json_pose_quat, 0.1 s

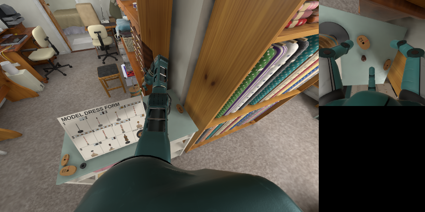R 658 -238 939, 13 -16 -98, -37 -92 10, 99, tips 0 -58 153, 50 29 152, -50 29 152. Base. Head -24 52. Camera 98 -31 1489, 56 -25 -79, -41 -91 0
{"arm": {"position": [0.658, -0.238, 0.939], "rotation": [0.067, 0.977, -0.184, 0.080], "gripper": 0.099, "thumb": [0.000, -0.058, 0.153], "index": [0.050, 0.029, 0.152], "middle": [-0.050, 0.029, 0.152]}, "base": [0.000, 0.000, 0.000], "head": [-0.421, 0.910]}

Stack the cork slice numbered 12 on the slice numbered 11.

{"arm": {"position": [0.658, -0.238, 0.918], "rotation": [0.067, 0.977, -0.184, 0.081], "gripper": 0.100}}
